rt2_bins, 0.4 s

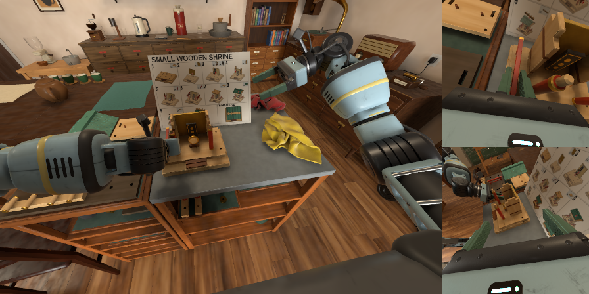R 657 -218 1027, 14 88 -45, 99 -16 -1, 110. L 614 110 862, 78 2 -63, 3 -100 0, 17. Base. Head -10 46. Camera 218 -14 1233, 68 -12 -72, -17 -98 0

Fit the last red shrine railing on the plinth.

0 128 128 128 128 128 128 0 127 132 152 129 128 128 215 128 128 128 128 128
